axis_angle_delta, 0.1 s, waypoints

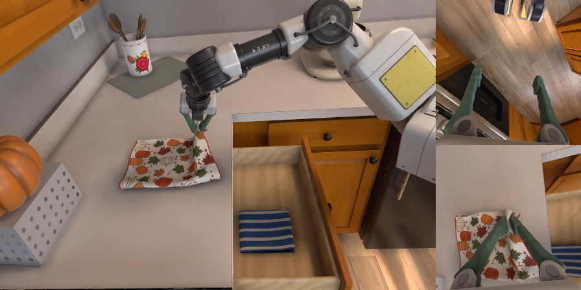R 407 -866 996, -19 -42 -89, -73 66 -15, 6. L 433 -19 903, 0 0 -100, 0 100 0, 124. Camera 895 -177 1561, -50 -61 -61, -73 68 -8

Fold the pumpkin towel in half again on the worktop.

right position: 1.7 -1.5 1.0; rotation: 0.91 0.28 -0.32 1.7; gripper: 0.6
left position: 0.1 -0.1 -0.1; rotation: -0.38 -0.87 -0.31 0.1
